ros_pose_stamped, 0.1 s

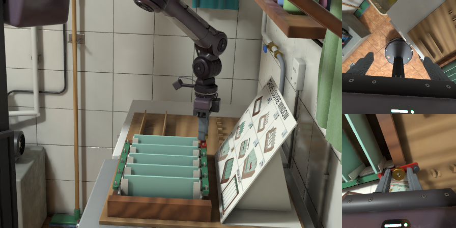R 345 -500 95, 0 0 -100, 84 55 0, 34. L 482 36 478, 0 0 -100, 0 -100 0, 110. Base. Camera -783 -1547 669, 65 69 -32, 73 -68 4
right_pose: {position: {x: 0.3450, y: -0.4996, z: 0.0951}, orientation: {x: 0.477, y: 0.879, z: -0.001, w: 0.001}}
right_gripper: {position: 0.0341}
left_pose: {position: {x: 0.4824, y: 0.0358, z: 0.4785}, orientation: {x: -1.000, y: 0.000, z: 0.001, w: 0.001}}
left_gripper: {position: 0.1100}
base: {forward: 0.0000, left: 0.0000, turn_left: 0.000}

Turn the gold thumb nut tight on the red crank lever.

right_pose: {position: {x: 0.3457, y: -0.5000, z: 0.0951}, orientation: {x: 0.271, y: 0.963, z: 0.000, w: 0.000}}
left_pose: {position: {x: 0.4821, y: 0.0359, z: 0.4785}, orientation: {x: -1.000, y: 0.000, z: 0.001, w: 0.001}}
base: {forward: 0.0001, left: 0.0000, turn_left: 0.000}
